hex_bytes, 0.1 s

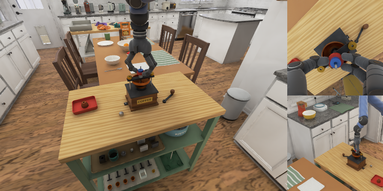R -17 335 620, 0 100 -1, 92 0 -39, 31, tips 0 -27 158, 15 26 160, -15 27 160. Base. Head -3 38. Camera 526, 0 62 79, 100 0 0

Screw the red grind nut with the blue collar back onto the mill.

80A8097FC7FB820A68E4D8007F280180080080080080C801800800800800800
